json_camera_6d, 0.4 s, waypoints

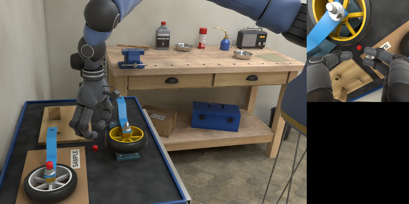R -178 93 939, -4 91 41, -50 33 -80, 28, tips 0 -26 159, 15 24 160, -15 24 160. Camera 531, 5 -92 -40
{"arm": {"position": [-0.178, 0.093, 0.939], "rotation": [0.865, 0.239, -0.441, -0.500, 0.334, -0.799], "gripper": 0.028, "thumb": [0.000, -0.026, 0.159], "index": [0.015, 0.024, 0.160], "middle": [-0.015, 0.024, 0.160]}}

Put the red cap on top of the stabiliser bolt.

{"arm": {"position": [-0.181, 0.149, 0.962], "rotation": [0.925, 0.198, -0.324, -0.376, 0.355, -0.856], "gripper": 0.028, "thumb": [0.000, -0.026, 0.159], "index": [0.015, 0.025, 0.160], "middle": [-0.015, 0.025, 0.160]}}
